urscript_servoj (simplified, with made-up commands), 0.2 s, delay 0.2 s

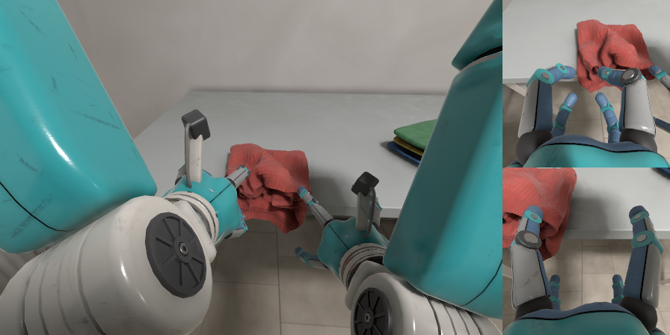R joints 87 9 -138 109 -162 97 116, 431 -134 2, 90 -8 -42, -35 -69 -63, 126, tips 0 -73 123, 73 0 123, 0 73 123, -73 0 123. L joints 94 11 -124 116 -162 95 102, 423 45 71, 89 -9 -44, 24 -74 63, 43, tips 0 29 124, 28 0 123, 0 -28 123, -29 0 123. Torso joints 461. Base. Head 0 32. Camera 166 0 275, 85 0 -53, 0 -100 0
right: servoj([1.5206, 0.1527, -2.4055, 1.9108, -2.8215, 1.6902, 2.0174])
right: rq_move(0)
right: set_thumb([0.000, -0.073, 0.123])
right: set_index([0.073, 0.000, 0.123])
right: set_middle([0.000, 0.073, 0.123])
right: set_ring([-0.073, 0.000, 0.123])
left: servoj([1.6429, 0.1856, -2.1711, 2.0318, -2.8349, 1.6583, 1.7801])
left: rq_move(167)
left: set_thumb([0.000, 0.029, 0.124])
left: set_index([0.028, 0.000, 0.123])
left: set_middle([0.000, -0.028, 0.123])
left: set_ring([-0.029, 0.000, 0.123])
set_torso([0.461])
set_base([0.000, 0.000, 0.0000])
set_head([-0.0019, 0.5581])

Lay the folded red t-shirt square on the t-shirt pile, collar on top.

right: servoj([1.5355, 0.1770, -2.4072, 1.8635, -2.8326, 1.6194, 1.9951])
right: set_index([0.072, 0.000, 0.123])
left: set_thumb([0.000, 0.028, 0.123])
left: set_index([0.029, 0.000, 0.123])
left: set_ring([-0.028, 0.000, 0.123])
